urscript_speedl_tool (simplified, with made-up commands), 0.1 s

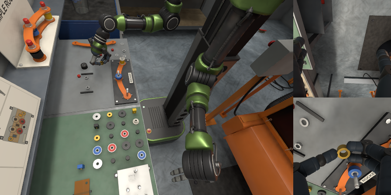R -194 616 599, -4 100 -1, 62 3 78, 14, tips 0 -15 129, 12 15 131, -12 16 131. L 255 606 30, -1 100 -9, 99 2 13, 126, tips 0 75 145, 12 -74 147, -12 -74 147. Base. Camera 702, 10 84 53, 99 -12 0

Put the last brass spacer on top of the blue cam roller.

right: speedl(in_tool([-0.219, 0.053, -0.019, 0.00, 0.00, 0.00]), a=5)
right: rq_move(255)
right: set_thumb([0.000, 0.000, 0.000])
right: set_index([0.000, 0.000, 0.000])
right: set_middle([0.000, 0.000, 0.000])
left: speedl(in_tool([-0.003, -0.001, 0.002, 0.00, 0.00, 0.00]), a=5)
left: rq_move(0)
left: set_thumb([0.000, 0.000, 0.000])
left: set_index([0.000, 0.000, 0.000])
left: set_middle([0.000, 0.000, 0.000])
set_base([0.000, 0.000, 0.00])
